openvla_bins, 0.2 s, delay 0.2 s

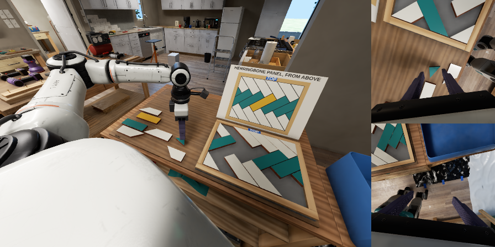R 399 248 86, -1 74 67, 70 48 -53, 128. L -15 37 574, 1 75 66, 3 66 -75, 58. Base. Head 46 42. Camera 494, 0 -74 -67

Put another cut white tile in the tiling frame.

128 128 128 128 128 128 255 100 133 144 127 151 150 116 128 128 128 128 128
